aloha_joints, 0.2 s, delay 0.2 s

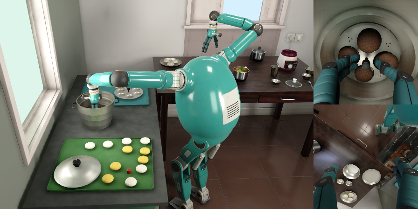R joints 75 134 -26 127 -42 99 122, 245 -365 331, 0 0 -100, 0 100 0, 126, tips 0 -75 146, 12 74 147, -12 74 147. L joints 89 104 -91 94 -76 72 -29, 400 543 66, -6 1 -100, 81 -58 -6, 38, tips 0 30 145, 12 -24 146, -12 -26 146. Torso joints 442. Base. Camera -973 1333 1046, 62 -60 -51, -68 -73 2
[1.558, 1.821, -1.593, 1.646, -1.320, 1.251, -0.501, 0.30, 0.000, 0.030, 0.145, 0.012, -0.024, 0.146, -0.012, -0.026, 0.146, 1.305, 2.337, -0.456, 2.216, -0.739, 1.725, 2.126, 1.00, 0.000, -0.075, 0.146, 0.012, 0.074, 0.147, -0.012, 0.074, 0.147, 0.442, 0.000, 0.000, 0.000]

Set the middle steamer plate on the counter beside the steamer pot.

[1.574, 1.835, -1.574, 1.650, -1.316, 1.287, -0.503, 0.33, 0.000, 0.030, 0.146, 0.012, -0.028, 0.147, -0.012, -0.029, 0.146, 1.306, 2.338, -0.457, 2.216, -0.739, 1.724, 2.125, 1.00, 0.000, -0.075, 0.146, 0.012, 0.074, 0.147, -0.012, 0.074, 0.147, 0.442, 0.000, 0.000, 0.000]
